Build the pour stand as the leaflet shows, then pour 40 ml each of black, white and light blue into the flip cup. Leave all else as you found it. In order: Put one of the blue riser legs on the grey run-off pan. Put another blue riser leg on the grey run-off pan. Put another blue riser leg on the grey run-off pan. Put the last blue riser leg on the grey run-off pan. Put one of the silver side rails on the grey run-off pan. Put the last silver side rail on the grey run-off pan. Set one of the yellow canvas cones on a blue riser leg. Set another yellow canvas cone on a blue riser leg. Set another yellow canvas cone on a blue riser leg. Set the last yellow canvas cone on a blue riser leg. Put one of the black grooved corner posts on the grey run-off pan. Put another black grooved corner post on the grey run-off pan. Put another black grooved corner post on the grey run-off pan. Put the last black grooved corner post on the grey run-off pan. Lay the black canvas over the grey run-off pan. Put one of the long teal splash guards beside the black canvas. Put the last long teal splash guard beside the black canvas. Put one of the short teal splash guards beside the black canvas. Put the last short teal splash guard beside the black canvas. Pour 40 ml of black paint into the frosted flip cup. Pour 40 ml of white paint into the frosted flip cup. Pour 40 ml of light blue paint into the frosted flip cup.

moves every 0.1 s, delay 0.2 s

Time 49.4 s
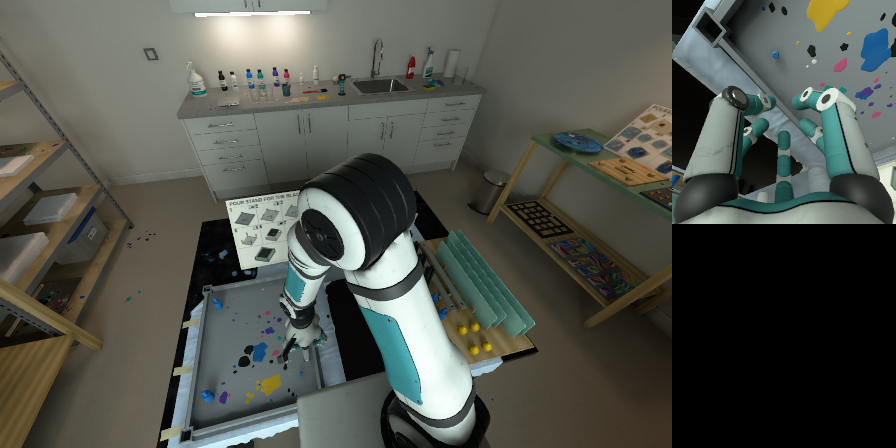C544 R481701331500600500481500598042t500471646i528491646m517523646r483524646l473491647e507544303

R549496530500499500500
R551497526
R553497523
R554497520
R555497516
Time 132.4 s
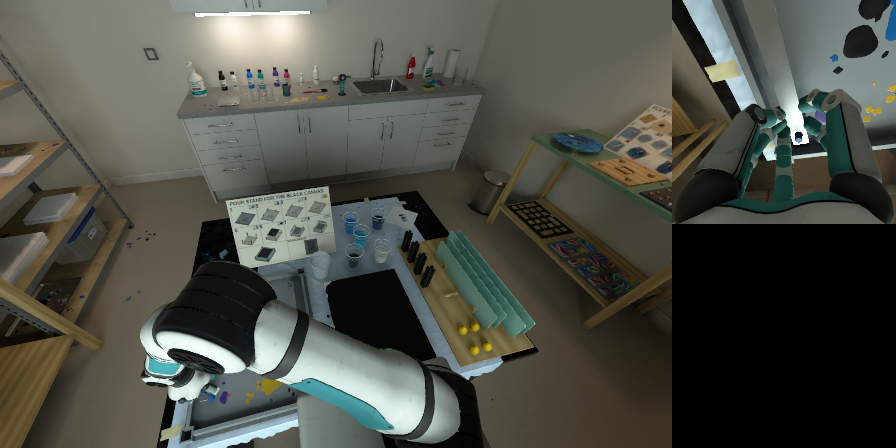C544 R404712303490599510553514416018t500491647i531497645m522522645r494508648l496499644e470568285

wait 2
R501500499500499500500
R501501499
hold
R501501500
R501502500500499500500
hold
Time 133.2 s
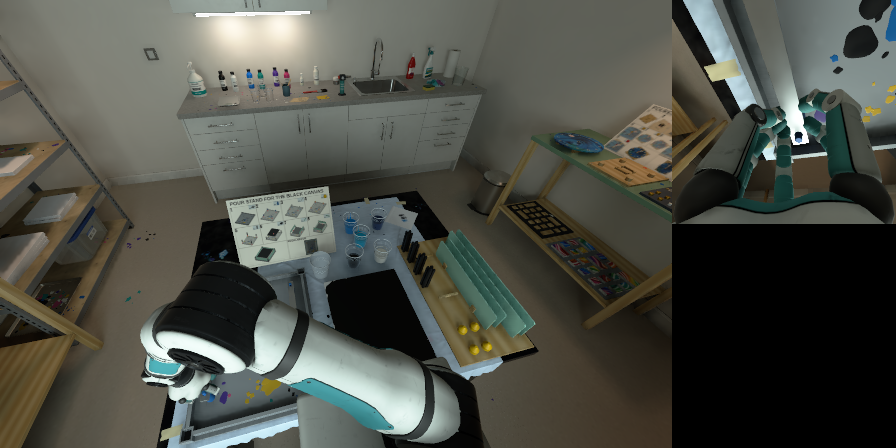C544 R404712303490599510554513417018t500491647i531497645m522522645r494508648l496499644e470568285

hold
hold
hold
R501502500500501501500
hold
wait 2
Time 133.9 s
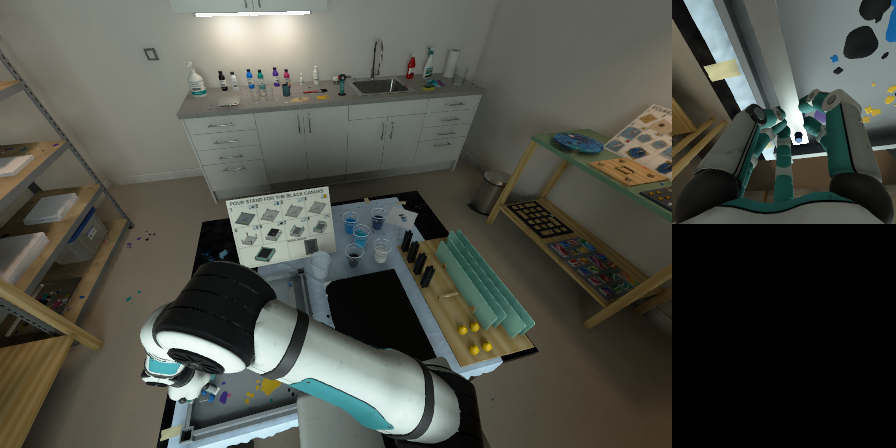C544 R404712303490599510554514417018t500491647i531497645m522522645r494508648l496499644e470568285

R501502500500501500500
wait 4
R501501500
hold
R501502500
hold
hold
R501502500500499500500
hold
hold
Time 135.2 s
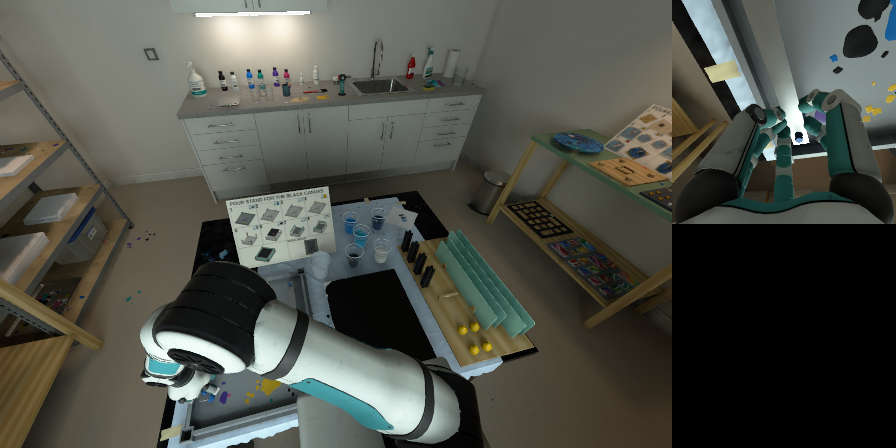C544 R404712304490599510553513416018t500491647i531497645m522522645r494508648l496499644e470568285

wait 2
R501502500500499501500
hold
R501501499500499500500
R500502499500498500500
hold
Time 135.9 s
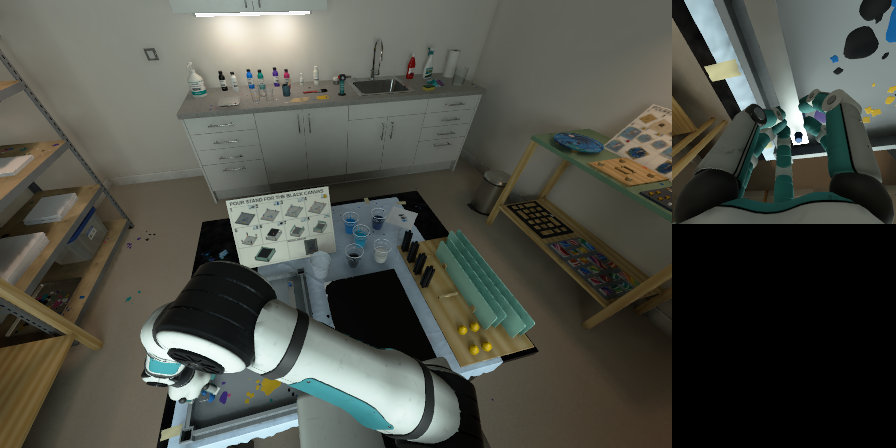C544 R404712303490599510554514417018t500491647i531497645m522522645r494508648l496499644e470568285

R501500500500500501500i465504480
R501499500500501501500
R501500500
R501501500500501500500
hold
